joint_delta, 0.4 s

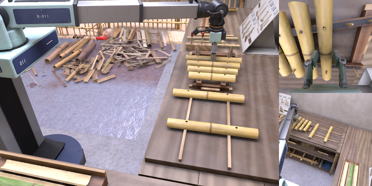R joints -22 85 245 221 0 -85 22, 904 352 91, 0 0 -100, -1 100 0, 46. Torso joints 623. Camera 889 -838 670, -25 79 -56, 96 26 -6

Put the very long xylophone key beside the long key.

R554518481482500482451510
